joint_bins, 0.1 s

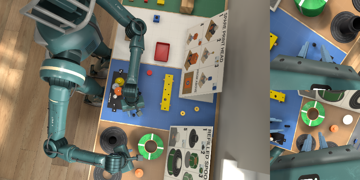R joints -9 61 32 106 75 -99 153, 378 -489 172, 29 17 -94, 50 -87 0, 24. L joints 66 -23 -89 66 -122 69 21, 357 -283 75, 13 -36 -92, -93 -36 1, 40. Torso joints 372. Base. Camera 382 -445 1368, -3 22 -98, 99 16 1

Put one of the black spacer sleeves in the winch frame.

128 128 128 128 128 128 128 55 127 128 127 128 128 127 128 93 128 128 128 128
